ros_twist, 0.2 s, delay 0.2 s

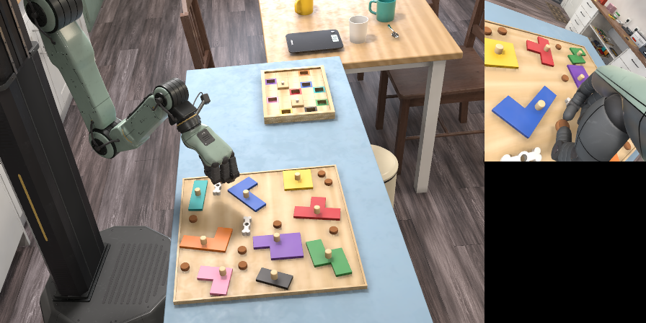R 499 -212 879, 2 -2 -100, 77 -63 2, 4, tips 22 38 129, 24 70 131, 8 52 85, -13 49 75. Base. Camera 747 -1364 1848, -13 78 -61, 99 9 -9

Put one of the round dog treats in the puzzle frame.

twist: {linear: {x: 0.043, y: 0.232, z: -0.001}, angular: {x: 0.00, y: 0.00, z: 0.34}}
gripper: {position: 0.002}
thumb: {thumb_x: 0.000, thumb_y: 0.000, thumb_z: 0.000}
index: {index_x: 0.000, index_y: 0.000, index_z: 0.000}
middle: {middle_x: 0.000, middle_y: 0.000, middle_z: 0.000}
ring: {ring_x: 0.000, ring_y: 0.000, ring_z: 0.000}
cmd_vel: {linear: {x: 0.000, y: 0.000}, angular: {z: 0.00}}
